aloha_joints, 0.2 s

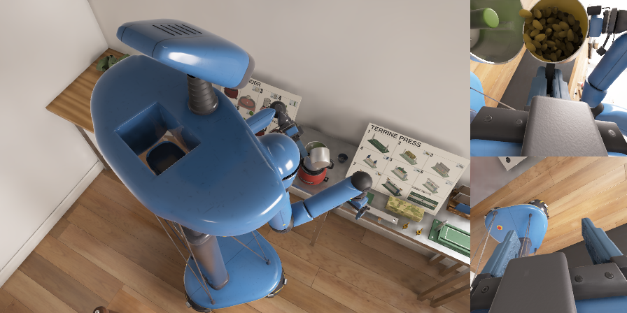R joints 23 1 113 0 -115 -23, 401 -353 173, 0 0 -100, 0 -100 0, 94. L joints -14 6 98 65 -92 -3, 424 -80 247, -17 -89 -42, -36 -34 87, 11. Torso joints 800. Base. Camera -289 -542 1549, 32 43 -85, 74 -67 -6
[-0.248, 0.104, 1.702, 1.131, -1.613, -0.058, 0.12, 0.404, 0.019, 1.981, 0.000, -1.999, -0.405, 1.00, 0.800, 0.000, 0.000, 0.000]

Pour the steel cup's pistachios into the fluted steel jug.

[-0.216, 0.116, 1.622, 1.235, -1.616, -0.080, 0.00, 0.404, 0.019, 1.981, 0.000, -1.999, -0.405, 1.00, 0.800, 0.000, 0.000, 0.000]
